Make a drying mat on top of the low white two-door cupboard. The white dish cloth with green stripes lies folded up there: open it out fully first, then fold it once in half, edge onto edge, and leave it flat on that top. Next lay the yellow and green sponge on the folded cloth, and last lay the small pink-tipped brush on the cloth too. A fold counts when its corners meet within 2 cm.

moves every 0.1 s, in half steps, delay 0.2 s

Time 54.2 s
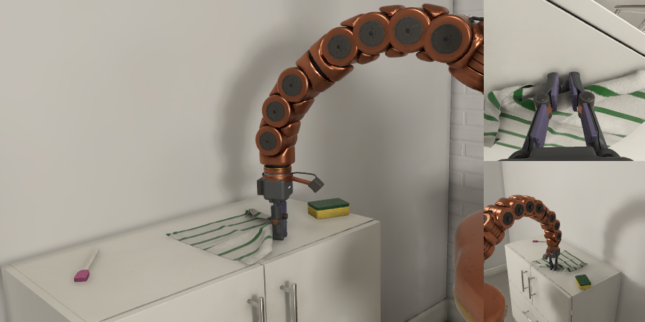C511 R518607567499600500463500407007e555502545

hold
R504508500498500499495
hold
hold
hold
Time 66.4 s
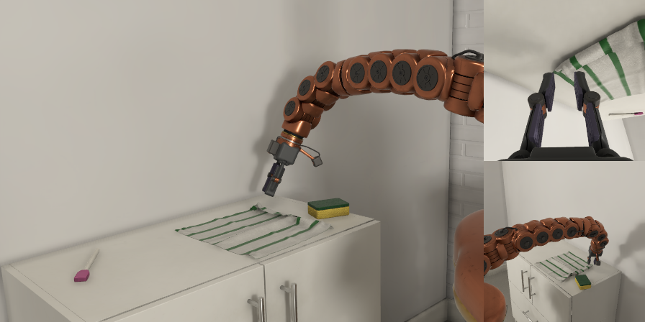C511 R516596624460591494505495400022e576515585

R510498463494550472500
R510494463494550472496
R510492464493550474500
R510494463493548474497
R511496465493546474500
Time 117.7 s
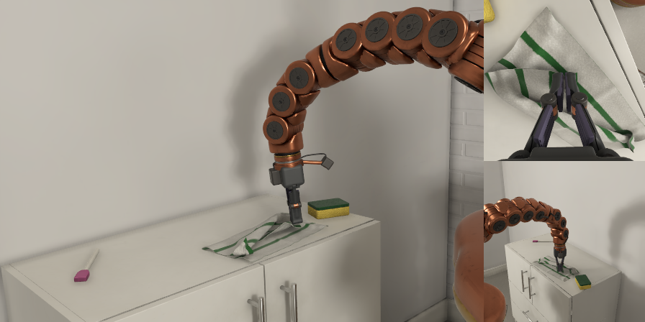C511 R529602577510599501514500401002e561503549

R538500522500456500500
R538502527500452500500
R542506528500450500500
R541508530500452500500e540500523
R537512528500454500500
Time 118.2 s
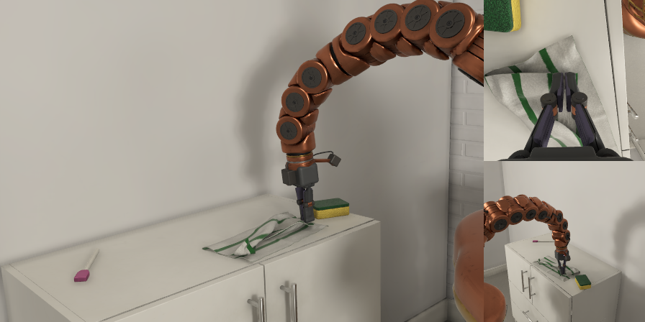C511 R538603583509599505551500414002e570500555

R532512526500462500500
R520508517500478500500
R508500506500492500500
hold
hold
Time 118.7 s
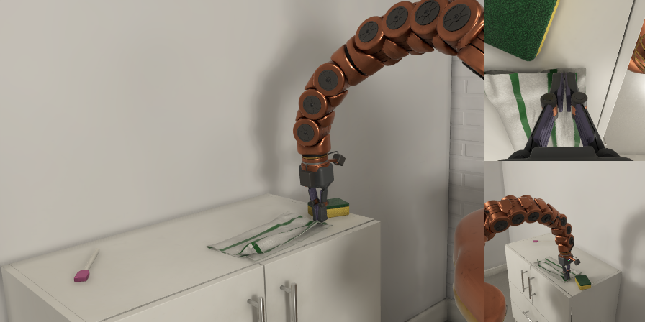C511 R545605588507599507572500431002e576500559

R498500499
R500502500
R503510504
R506518505
R504514505
R502506501
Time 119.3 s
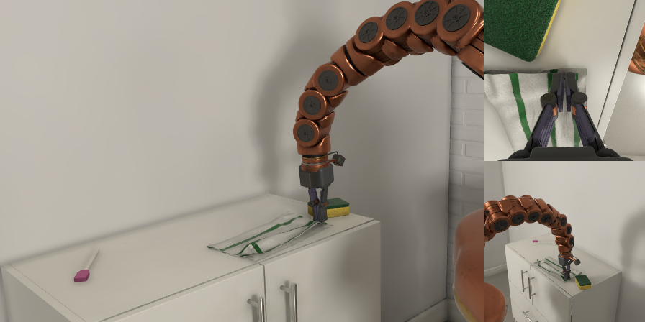C511 R545606589507599507572500431002e576502559

hold
hold
R500504500500500500513
hold
hold
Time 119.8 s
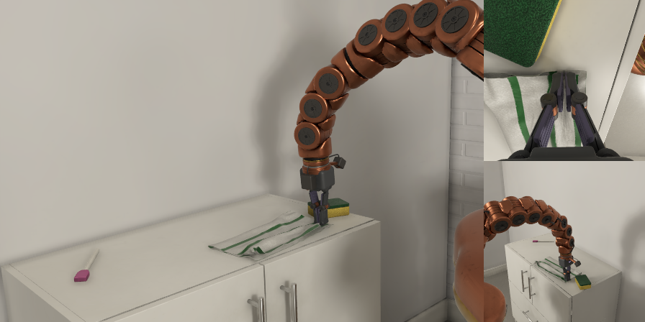C511 R545607589507599507572500431006e576502560

hold
R502504501500500500515
hold
hold
hold
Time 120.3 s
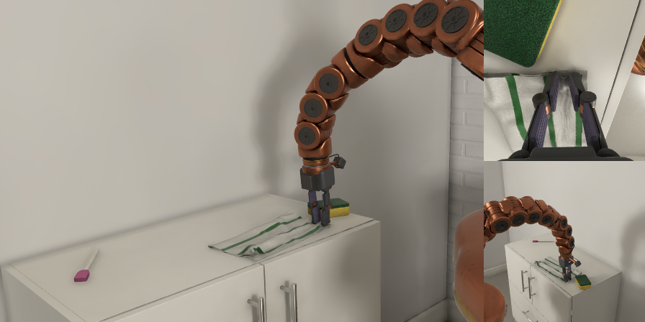C511 R546607589507599507572500431028e576502560

hold
hold
R500500500500500500504
R497478496
R490452493500502500500
R470442475499510502495
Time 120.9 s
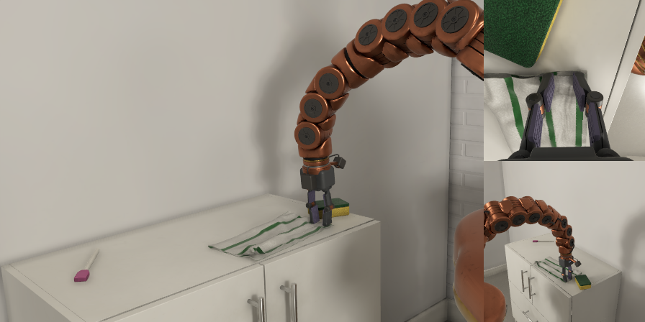C511 R546607589507599507572500431032e576501559

R444446455495518504490
R423454440494522508500
R415462433494524508490
R412472427492526507500
R410480426495526506496
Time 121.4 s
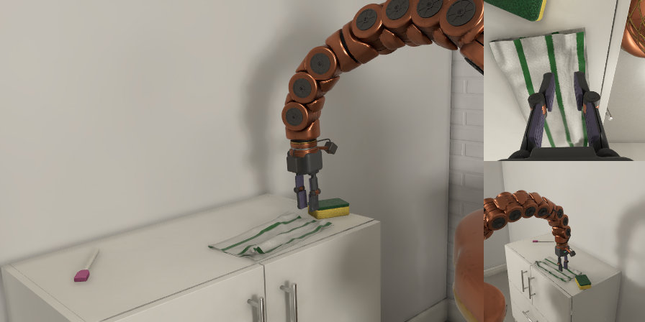C511 R532593579503600504563501422023e569493550

R409494423497526505500e437522435
R410506422499524502497
R414512424499524502500
R418512433499522502500
R437514443500518500500
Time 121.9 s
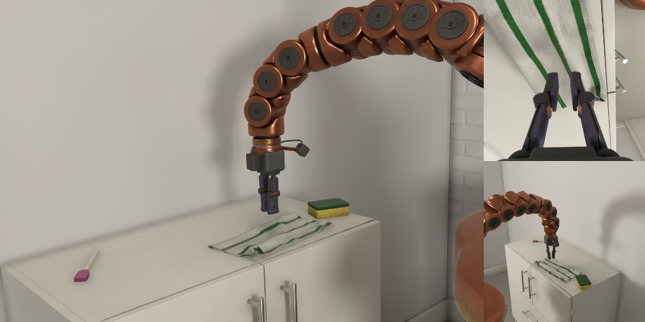C511 R506591557500600500540500409014e552499533

R457508462502512501500
R481506481499506502500
R492502494499502502500
hold
hold
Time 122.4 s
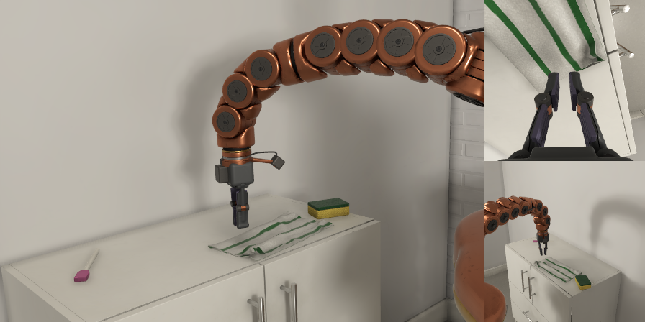C511 R495593548500600500531500405014e543504525

hold
hold
R501498503
R503498504
hold
hold
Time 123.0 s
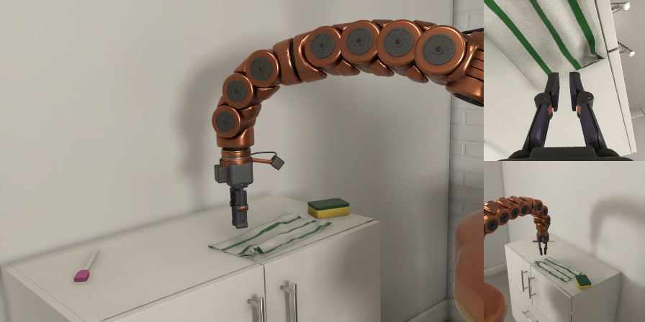C511 R496593549500600500531500405014e544504525

hold
R509520491500502500494
R519542481500504500487
R522552475500506500500
R519548476
R514538473
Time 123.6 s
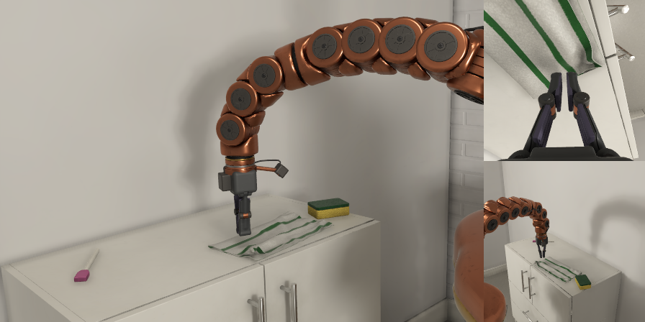C511 R498600545500600500529500404000e545505525

R511528470
R506514467
R510510464
R509508466
R504506475
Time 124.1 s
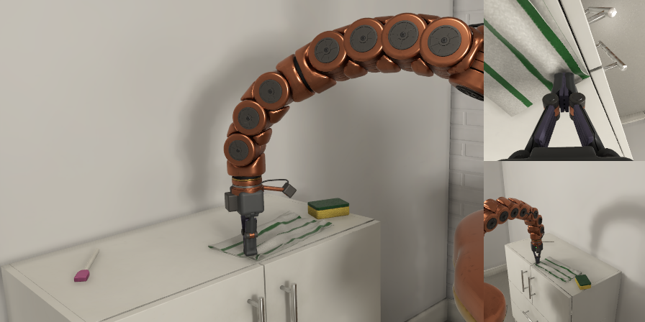C511 R501607536500600500528500404000e545506522

R501504485
hold
hold
hold
R503474499
R506446505498500499510
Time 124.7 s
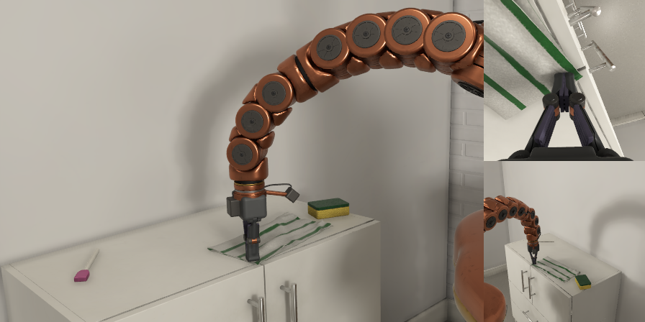C511 R502607534500600500528500404000e545505521

R519436528500500500509
R537450555500500500521
R555468580
R567484600498500499526
R572494609
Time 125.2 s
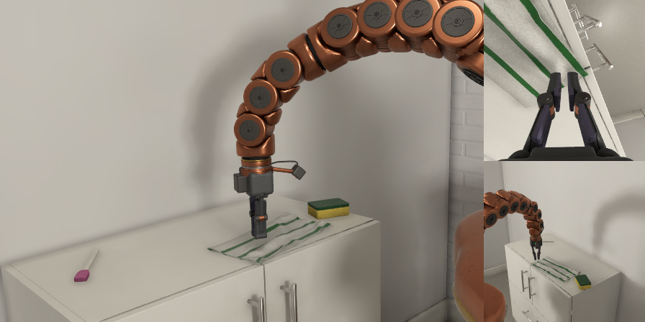C511 R511594547499600500528500404017e554495529

R573494610501500498526
R573492608
R574492609501498498522
R574492609
R574494609500500500522e559514560
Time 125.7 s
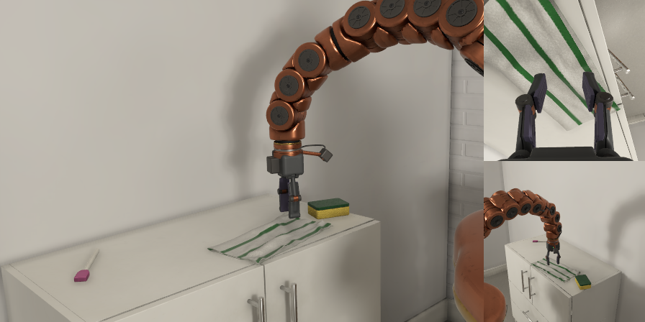C511 R528593573500600500529500404052e570493550

R573494608500500500500
R571494607503500499517
R566496599
R559494587503498499511
R544496563501498498500
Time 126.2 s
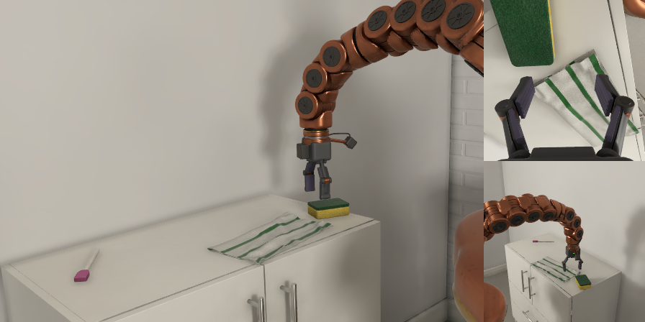C511 R548591600499600500529500404084e584496565

R527498539
R510498521
hold
hold
hold
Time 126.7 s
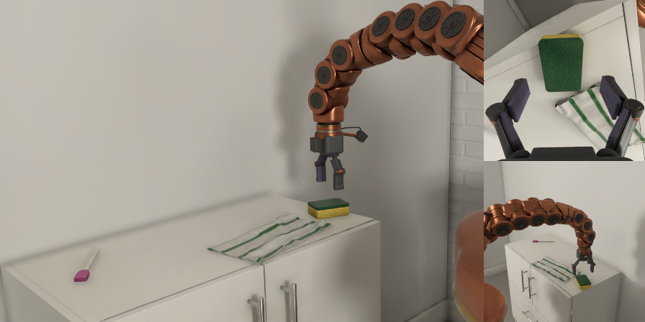C511 R554591610500600500530500405088e586498569

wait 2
R501500498
R499500497
hold
R500500500
hold
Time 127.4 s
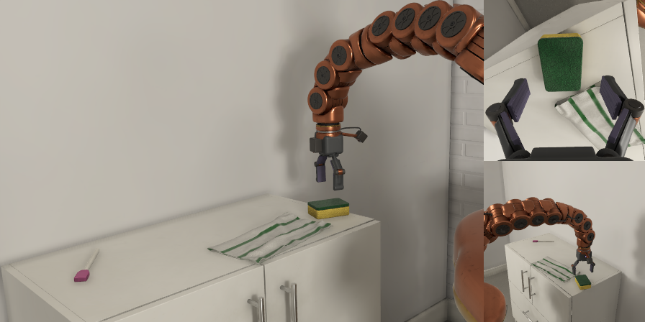C511 R554591610500600500530500405088e586498569

hold
R481502484500506500500
R462506465500514500500e473508475
R438510445500520500500
R428512435500526500500
R421514427500528500500
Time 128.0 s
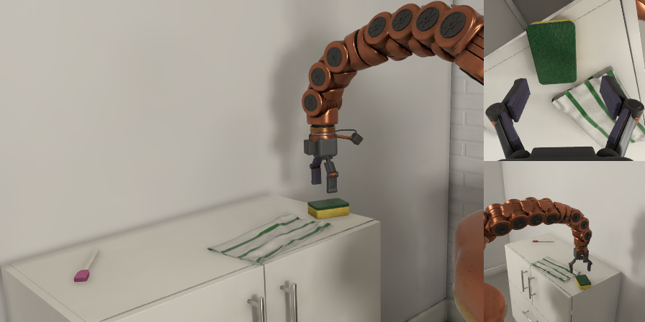C511 R547592603500600500521500402088e581499565

R418512424500528500497
R418512424500528500497
R419512426499528502500e440520442
R421514427499528502500e439526439
R419514426500528500500e437528435
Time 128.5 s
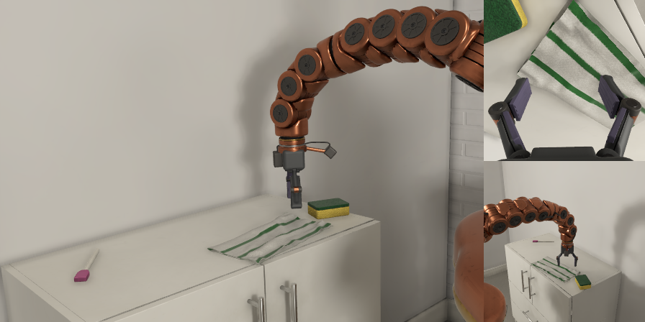C511 R525595584500600500496500400085e564502551

R421514430502528501500e441528436
R430518432500526500500e446530443
R449524451500520500500e459524465
R466528471501512503500e471518487
R484534487499506502500e486522497
